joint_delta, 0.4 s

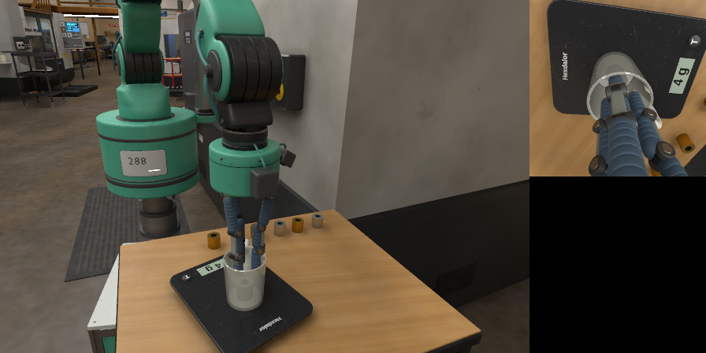R joints -20 34 24 73 0 49 31, 807 275 941, 0 0 -100, -19 -98 0, 20. Torso joints 152. Camera 1257 232 1271, -92 15 -37, 15 99 2

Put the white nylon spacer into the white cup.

hold
